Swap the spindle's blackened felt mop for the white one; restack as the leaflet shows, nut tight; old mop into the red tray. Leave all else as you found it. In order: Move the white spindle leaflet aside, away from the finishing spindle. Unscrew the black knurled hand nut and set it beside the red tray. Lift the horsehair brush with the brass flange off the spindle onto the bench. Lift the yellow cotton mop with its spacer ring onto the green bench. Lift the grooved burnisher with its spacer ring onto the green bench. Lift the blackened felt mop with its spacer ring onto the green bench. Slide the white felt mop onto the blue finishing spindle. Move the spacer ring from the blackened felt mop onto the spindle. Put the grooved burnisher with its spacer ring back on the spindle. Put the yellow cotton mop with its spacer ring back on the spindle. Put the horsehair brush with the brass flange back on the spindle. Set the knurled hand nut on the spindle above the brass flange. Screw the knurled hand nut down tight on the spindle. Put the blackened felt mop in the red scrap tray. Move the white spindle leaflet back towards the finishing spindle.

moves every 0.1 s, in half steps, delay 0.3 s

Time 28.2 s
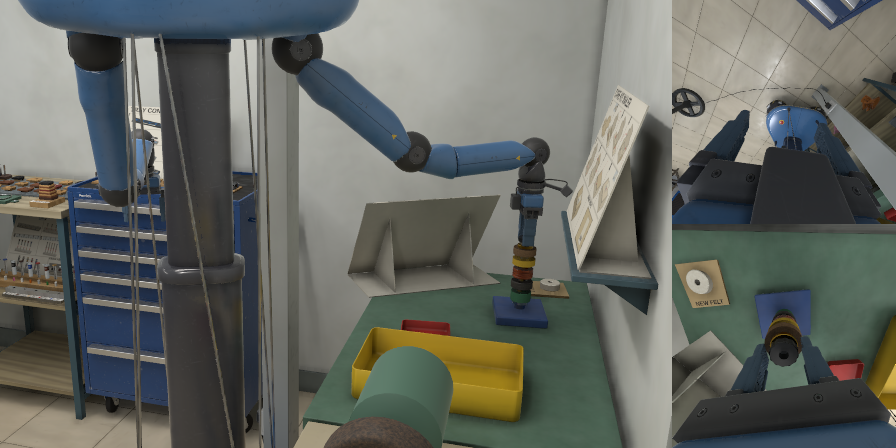C516 R624632685500600500494500400047e546571669 L361640751500600500599500513094e368596673

R500498500500612500500
R500498498500616500500
R500500498500616500500
R500500500500616500500
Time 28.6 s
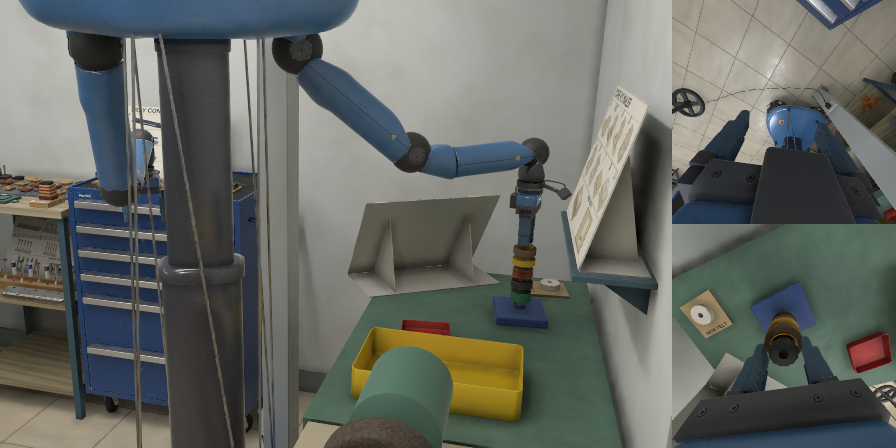C516 R624632685500600500449500414047e546571669 L361640751500600500599500513094e368596673

R500500500500616500500
R500500500500616500500
R500498500500616500500
R500498500500616500500
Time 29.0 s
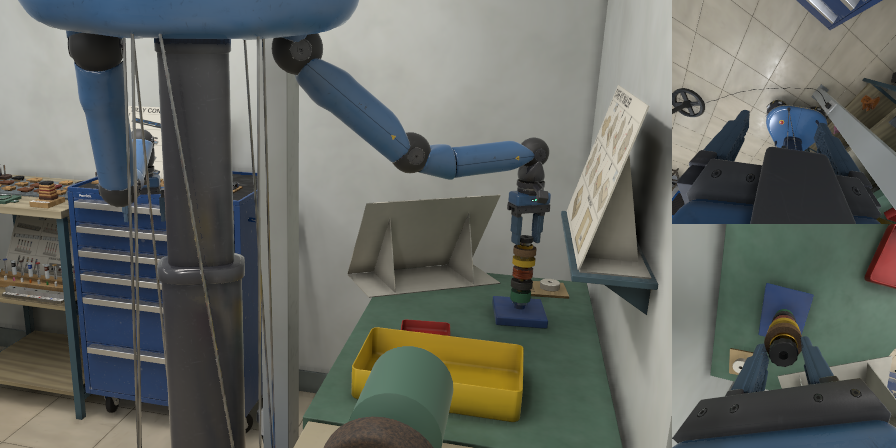C516 R624632685501600500400501496047e545571669 L361640751500600500599500513094e368596673

R500498500500618500500
R498500500500616500500
R500500500500616500500
R500500500502616500500
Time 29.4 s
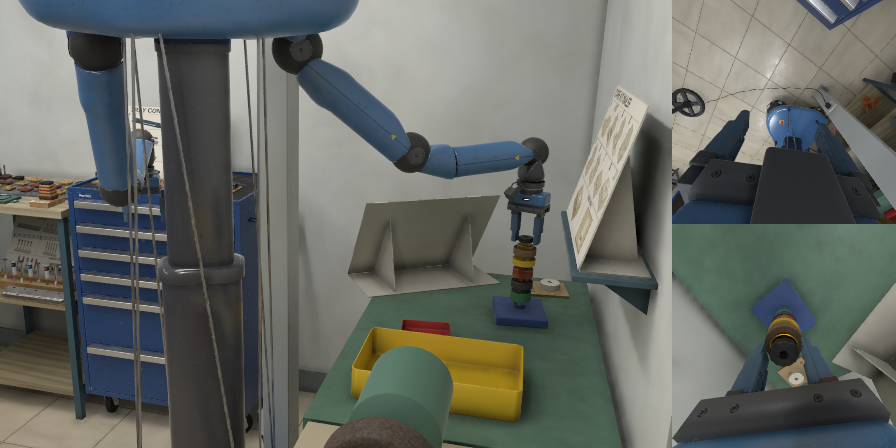C516 R624632685501600499434501575047e545571669 L361640751500600500599500513094e368596673

R500498500502616500500
R498500498500616500500
R500500498500616500500
R500500500500616500500
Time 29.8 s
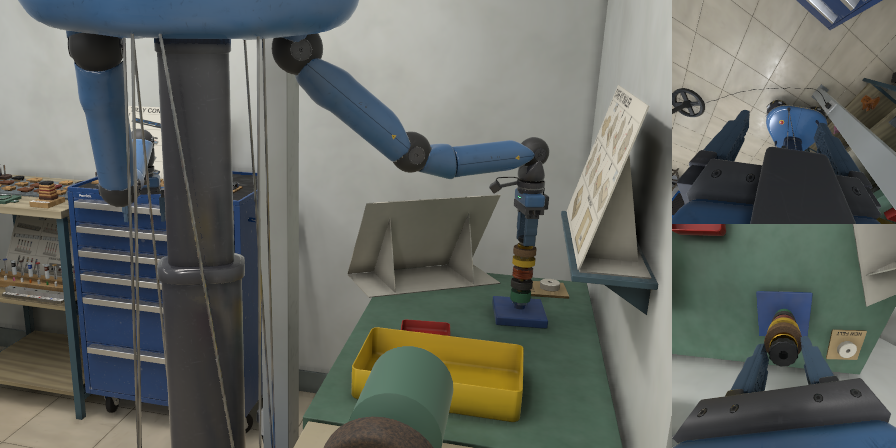C516 R624632685500600500516500599047e546571669 L361640752500600500599500513094e368596673

R500498500500616500500
R500500500500616500500
R500500500500616500500
R500500500500616500500
